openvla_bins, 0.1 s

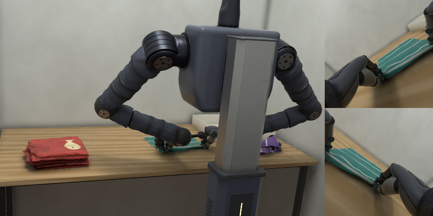R 193 167 1792, -35 71 61, -36 -70 61, 0, tips 16 38 126, 22 52 126, 4 49 126, -13 47 122, -28 49 109. L 17 175 1708, -21 71 68, 31 70 -64, 0, tips 15 -40 125, 22 -53 126, 4 -52 126, -12 -47 122, -28 -49 109. Base. Camera 610, 7 -97 -24

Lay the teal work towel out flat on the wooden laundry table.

128 127 128 128 128 128 0 127 121 130 128 135 130 128 134 129 128 131 128 127 133 129 128 127 128 128 128 128 0 128 135 130 128 122 129 128 123 129 128 123 128 127 123 129 128 128 128
